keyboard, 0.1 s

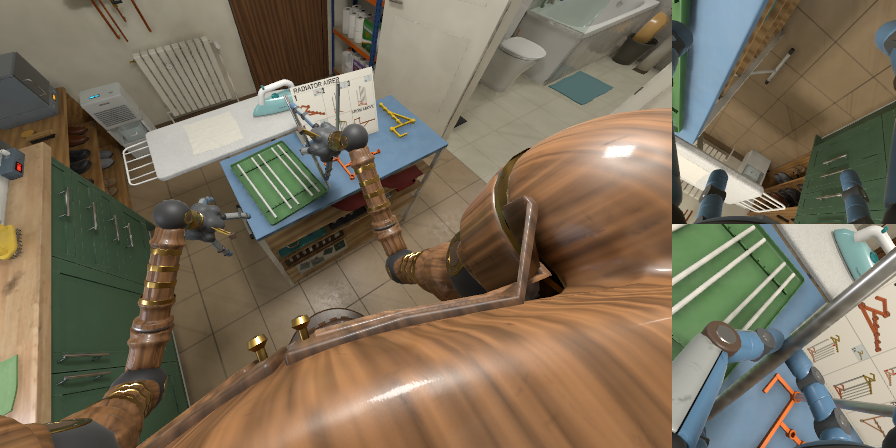R -105 628 692, -57 60 56, 73 4 69, 7, tips 0 -13 177, 145 0 158, 0 14 177, -145 0 158. L -442 754 398, -9 92 38, 36 38 -85, 195, tips 0 110 179, 110 0 179, 0 -110 179, -110 0 179. Base. Camera 854, 0 88 48, 100 0 0

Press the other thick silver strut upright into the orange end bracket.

R> d22 r4 w1 i3 j3 x7
